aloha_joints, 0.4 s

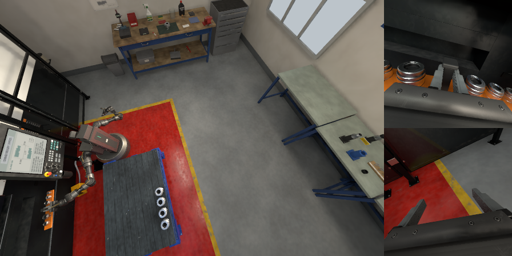R joints -52 38 70 114 -57 1 -120, 283 -641 295, 83 0 -56, 0 -100 0, 110. L joints 86 128 -64 82 -25 23 -92, 236 883 690, 93 37 -3, 37 -93 0, 22. Torso joints 96. Base. Camera -1502 556 2422, 2 -40 -92, -100 -3 -1
[1.501, 2.228, -1.114, 1.432, -0.441, 0.405, -1.600, 0.20, -0.901, 0.667, 1.222, 1.993, -0.987, 0.010, -2.092, 1.00, 0.096, 0.000, 0.000, 0.000]

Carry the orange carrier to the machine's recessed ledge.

[1.512, 2.237, -1.109, 1.434, -0.429, 0.414, -1.602, 0.00, -0.897, 0.662, 1.218, 1.992, -0.984, 0.013, -2.097, 1.00, 0.096, 0.006, 0.000, -0.048]
